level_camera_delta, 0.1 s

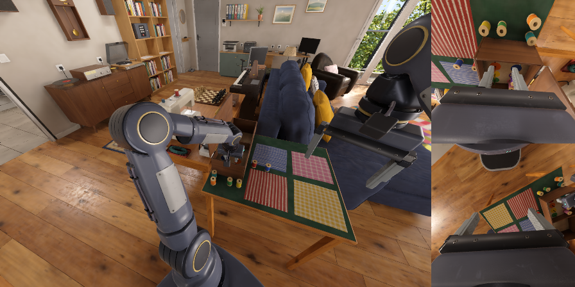R 275 248 213, 0 100 0, -72 0 69, 110. L 77 523 498, 11 94 33, -95 0 32, 40. Base. Head 44 40. Camera 686, 0 65 76, 100 0 0

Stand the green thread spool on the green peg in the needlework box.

R500500500500500500500 L499530464499503500500
